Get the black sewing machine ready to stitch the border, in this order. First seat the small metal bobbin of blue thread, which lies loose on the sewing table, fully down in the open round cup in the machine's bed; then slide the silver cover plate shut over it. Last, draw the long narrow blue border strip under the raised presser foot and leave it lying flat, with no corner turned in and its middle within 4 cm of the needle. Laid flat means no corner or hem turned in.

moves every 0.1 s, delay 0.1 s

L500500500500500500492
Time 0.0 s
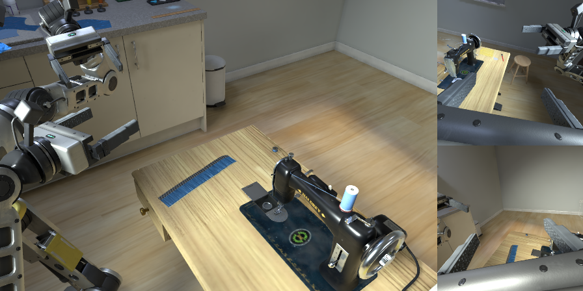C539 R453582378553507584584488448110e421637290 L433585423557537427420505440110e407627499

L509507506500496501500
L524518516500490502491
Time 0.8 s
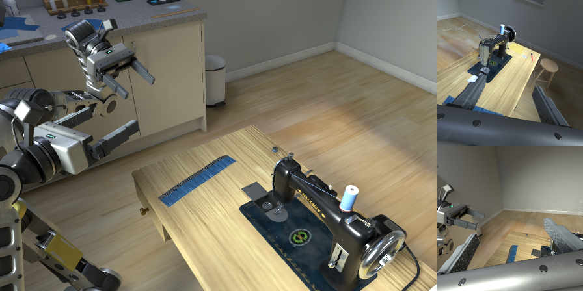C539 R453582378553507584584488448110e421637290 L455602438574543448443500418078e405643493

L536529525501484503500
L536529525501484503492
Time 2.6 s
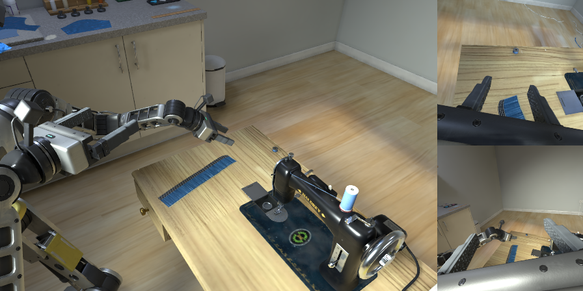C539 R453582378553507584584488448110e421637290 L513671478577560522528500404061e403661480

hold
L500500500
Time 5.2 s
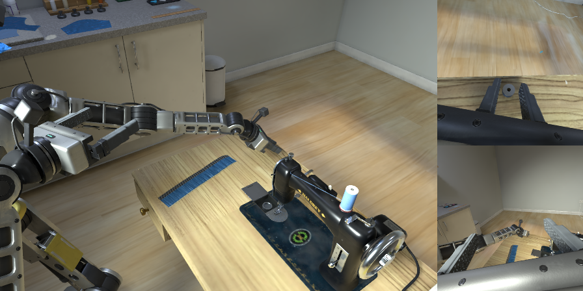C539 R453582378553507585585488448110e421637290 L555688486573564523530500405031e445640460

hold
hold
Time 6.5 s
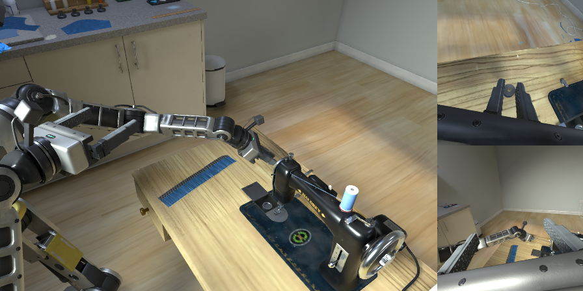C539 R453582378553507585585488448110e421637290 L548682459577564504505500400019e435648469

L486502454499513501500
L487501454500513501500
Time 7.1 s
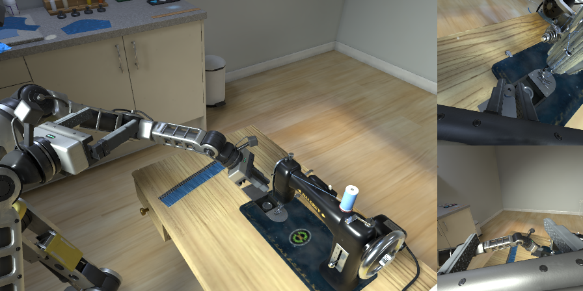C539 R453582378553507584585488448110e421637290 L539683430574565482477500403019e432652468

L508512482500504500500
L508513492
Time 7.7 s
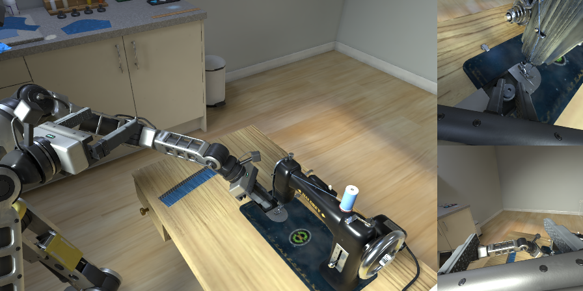C539 R453582378553507584584488448110e421637290 L541689421573565477470500405019e435654463

hold
hold
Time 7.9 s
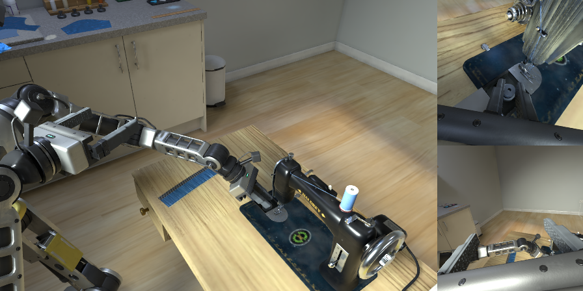C539 R453582378553507584585488448110e421637290 L541689421573565477470500405019e435654463

hold
L500501501
L500503501
L500506500
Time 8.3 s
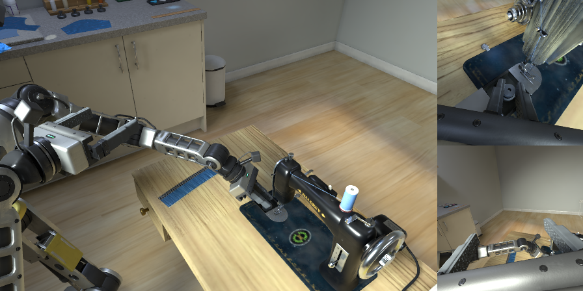C539 R453582378553507584584488448110e421637290 L541689421573565477470500405019e435654463

L500507499
L500505500
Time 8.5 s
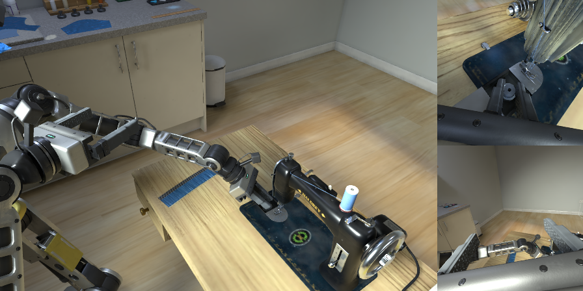C539 R453582378553507584584488448110e421637290 L541690421573565477470500405019e434654462

hold
hold
L500502500500500500510
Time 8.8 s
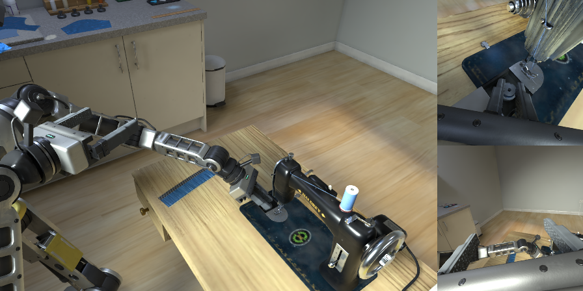C539 R453582378553507584584488448110e421637290 L541691421573564477470500405019e434654462

L500502500500500500507
hold
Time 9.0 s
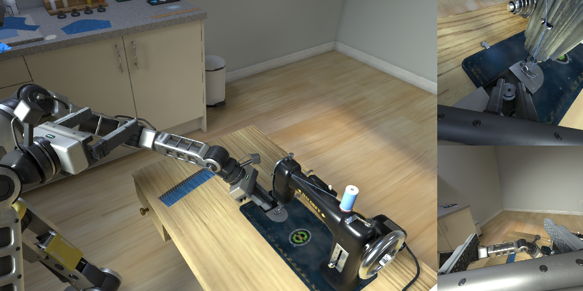C539 R453582378553507584584488448110e421637290 L541691421573564477470500405029e434654462

hold
L500496500
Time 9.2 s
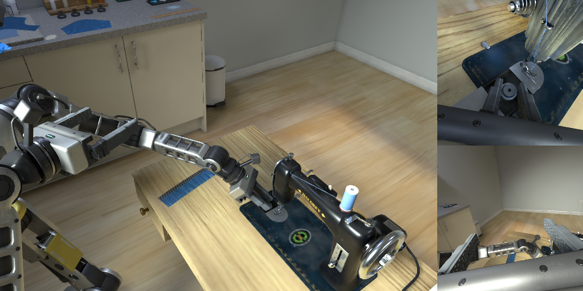C539 R453582378553507584584488448110e421637290 L541691421573564477470500405026e434655462

L500487500
L495481507500500501492
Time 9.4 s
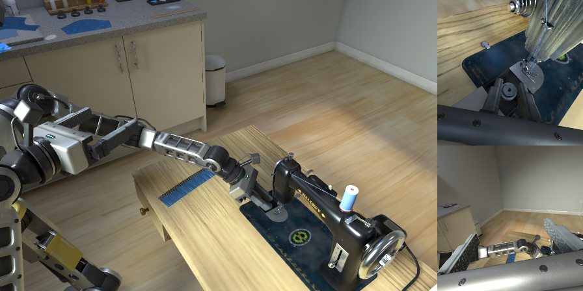C539 R453582378553507584585488448110e421637290 L541691421573564477470500405026e434654462

L486483521501500502500
L480490532501500505491
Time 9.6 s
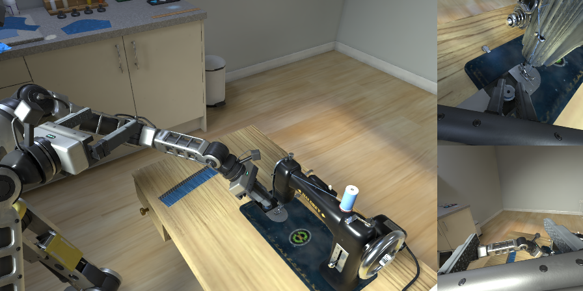C539 R453582378553507585585488448110e421637290 L540686422573565477470500405018e434653464

L478496535502500507500
L478500534503500508492
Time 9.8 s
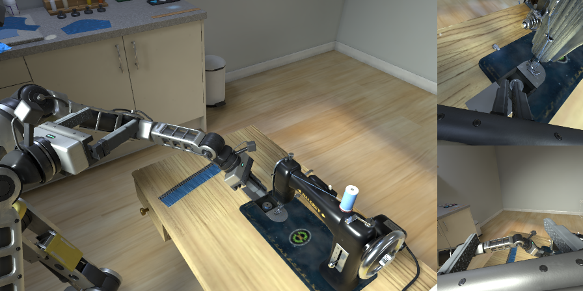C539 R453582379553507585585488448110e421637290 L536684429571567478470500405008e431651470

L479502534503500509500
L484507527502500507500
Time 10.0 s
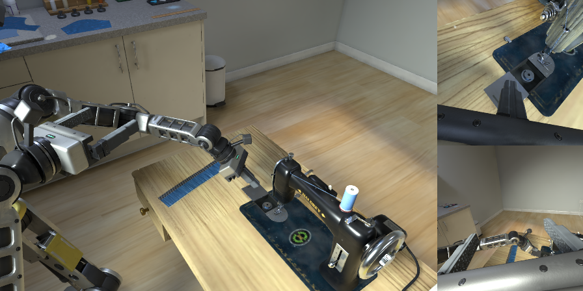C539 R453582378553507585585488448110e421637289 L531684436567571479470500405000e428649476

L491515515501501504500
L496517506
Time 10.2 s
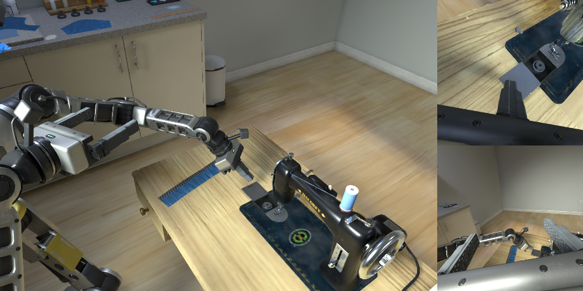C539 R453582378553507585585488448110e421637289 L527685442563575480470500405000e426646480

L499509502500500501500
hold
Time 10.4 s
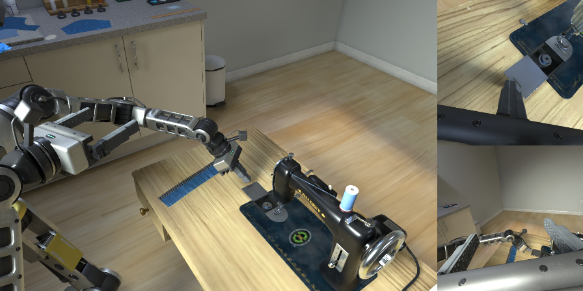C539 R453582378553507584585488448110e421637290 L526689444561576480469500405000e425647480

hold
hold
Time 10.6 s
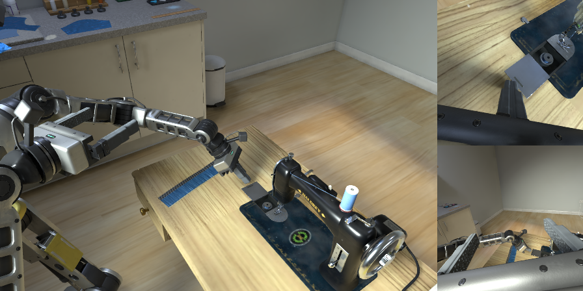C539 R453582378553507584585488448110e421637290 L526689444561577480469500405000e425647480

L502502497
L503503495
L505502492
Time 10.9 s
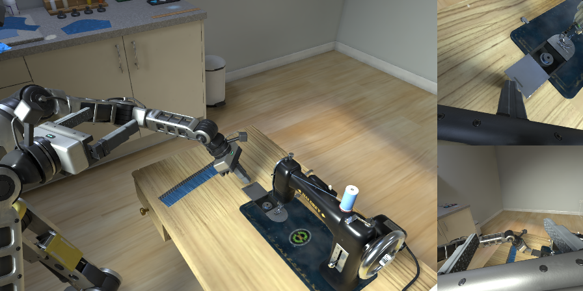C539 R453582379553507584585488448110e421637290 L526689443561577480469500405000e425647480

L506502491
L507501490
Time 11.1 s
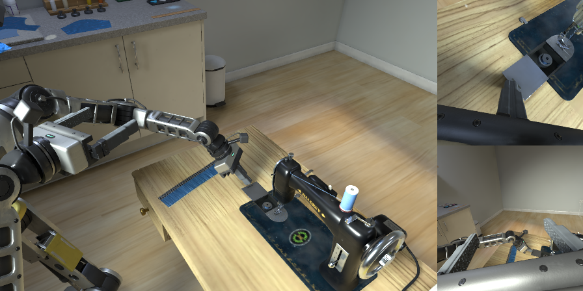C539 R453582379553507584584488448110e421637290 L527690442561577480469500405000e426648479

L508501488
L509501487
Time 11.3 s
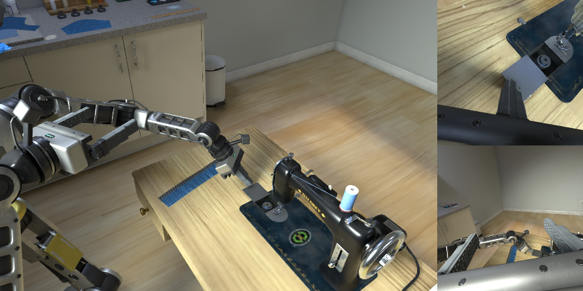C539 R453582379553507584584488448110e421637290 L528690441561577481470500405000e427648477

L508501487
L508501487
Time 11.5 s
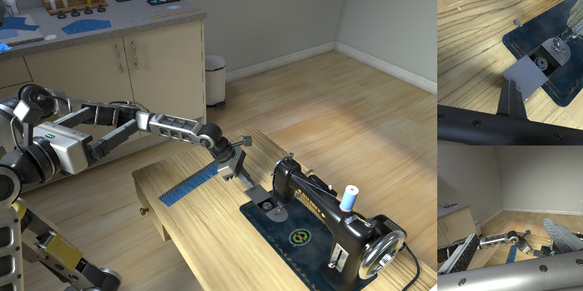C539 R453582378553507584584488448110e421637290 L529690439561577481469500405000e429648475

L508501487
L508501487
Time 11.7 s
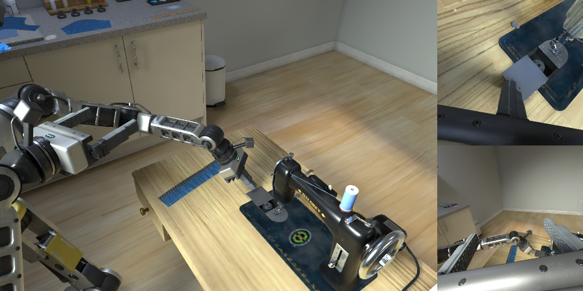C539 R453582379553507584584488448110e421637290 L531690437561577481470501405000e430649474

L508501487
L507501488
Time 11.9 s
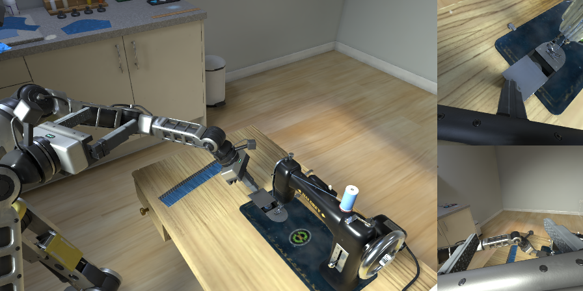C539 R453582379553507584584488448110e421637290 L532690435561577481470501405000e432649472

L507501487
L508501487
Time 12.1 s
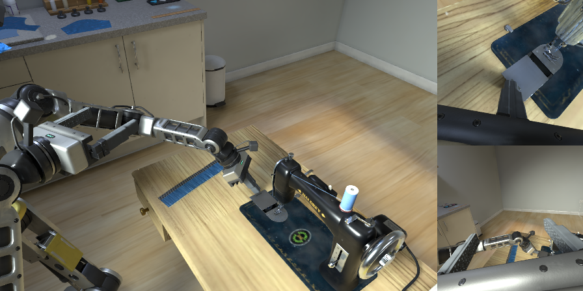C539 R453582379553507584584488448110e421637290 L533690433561577481470501405000e433649470

L508501487
L505501491
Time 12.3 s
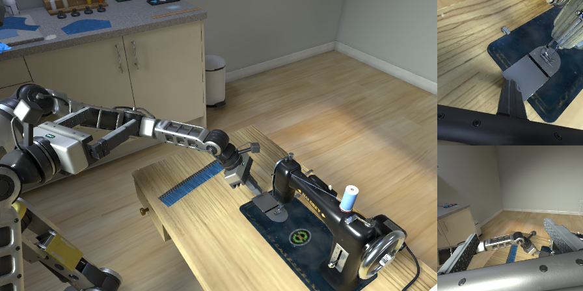C539 R453582379553507584584488448110e421637290 L534690431561577481470501405000e434649468

hold
hold
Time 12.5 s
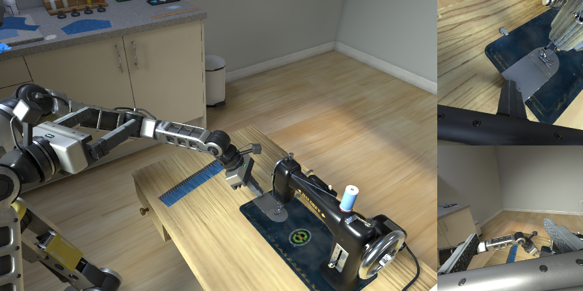C539 R453582379553507584584488448110e421637290 L535690430561577482470501405000e435649467

hold
L492488500499501499526
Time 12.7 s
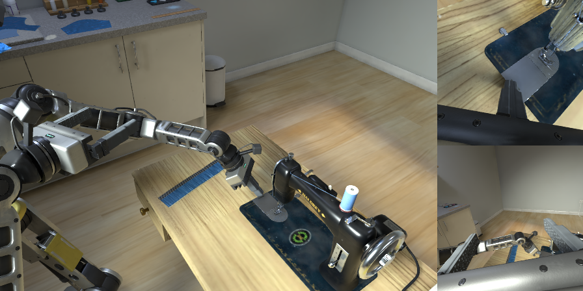C539 R453582379553507584584488448110e421637290 L535690430561577482470501405000e435649467

L481477506499503499540
L468481514500507501532
